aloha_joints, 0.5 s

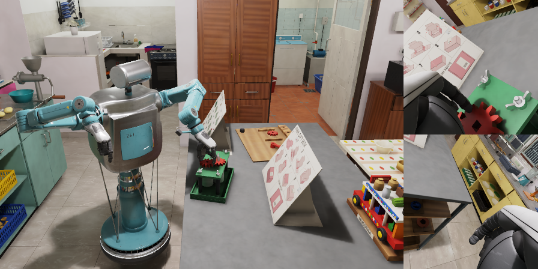R joints 149 71 -111 116 89 -79 45, 490 -331 245, 0 1 -100, 100 0 0, 42, tips 15 8 125, 15 86 125, 6 43 74. L joints 126 5 -118 65 87 -70 83, 668 63 153, 0 -2 -100, -92 -38 1, 30, tips 15 -16 124, 15 -76 126, 6 -45 63. Torso joints 230. Base. Camera 1623 -784 854, -69 59 -41, 65 76 -1
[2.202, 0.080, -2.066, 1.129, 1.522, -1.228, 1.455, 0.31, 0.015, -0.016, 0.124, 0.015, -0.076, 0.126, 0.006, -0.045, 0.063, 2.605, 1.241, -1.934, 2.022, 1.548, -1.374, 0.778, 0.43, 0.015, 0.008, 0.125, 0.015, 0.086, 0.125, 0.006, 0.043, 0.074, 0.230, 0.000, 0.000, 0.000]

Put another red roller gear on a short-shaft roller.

[2.197, 0.090, -2.062, 1.139, 1.511, -1.221, 1.450, 0.15, 0.016, -0.030, 0.122, 0.017, -0.061, 0.124, 0.006, -0.045, 0.063, 2.605, 1.241, -1.934, 2.022, 1.548, -1.374, 0.778, 0.43, 0.015, 0.007, 0.125, 0.016, 0.086, 0.125, 0.006, 0.043, 0.075, 0.230, 0.000, 0.000, 0.000]
